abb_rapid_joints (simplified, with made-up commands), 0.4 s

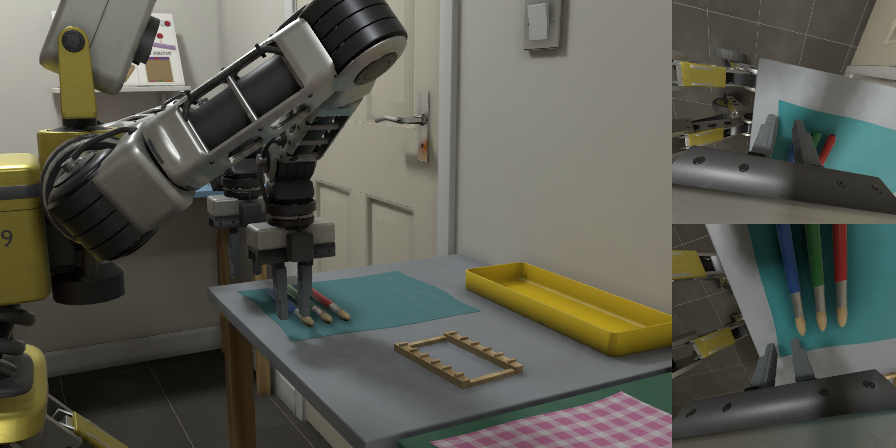R joints 128 22 -122 129 -69 58 0, 295 -70 37, 0 0 -100, 100 2 0, 21. L joints 105 47 -98 137 99 -85 -1, 287 141 46, 0 0 -100, 100 1 0, 24. Torso joints 233. Base. Camera -8 -978 347, 37 91 -20, 93 -38 -1
T_ROB_R: MoveAbsJ [127.7,22.4,-121.5,128.9,-69.2,58.4,-0.1], v10, fine, tool0;
T_ROB_R: g_MoveTo 21.1;
T_ROB_L: MoveAbsJ [104.7,47.3,-98.2,136.9,98.7,-84.7,-0.7], v10, fine, tool0;
T_ROB_L: g_MoveTo 24.5;
Set_torso [232.8];
Set_base [0.0,0.0,0.0];

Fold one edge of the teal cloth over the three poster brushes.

T_ROB_R: MoveAbsJ [128.0,24.6,-122.9,131.0,-70.6,58.2,-0.2], v40, fine, tool0;
T_ROB_L: MoveAbsJ [102.9,47.1,-99.5,137.3,96.1,-83.5,0.0], v40, fine, tool0;
Set_base [-0.1,0.0,0.0];
